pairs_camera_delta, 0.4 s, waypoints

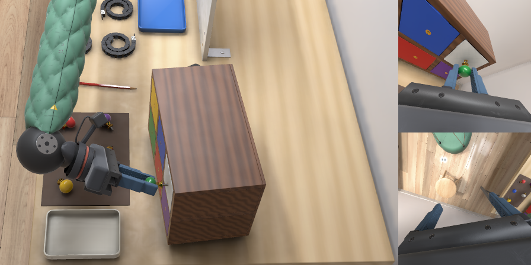R -664 -154 1062, -11 60 80, 78 -44 43, 110. L -95 98 1238, 89 32 33, 21 36 -91, 28. Camera 1222, 10 -60 -80

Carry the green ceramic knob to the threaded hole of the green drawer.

R: position x=+0 y=+0 z=+0 rotation rx=+0.0 ry=+0.1 rz=+0.0 | L: position x=+1 y=-1 z=+3 rotation rx=-35.1 ry=+3.0 rz=-7.0 grip=-6
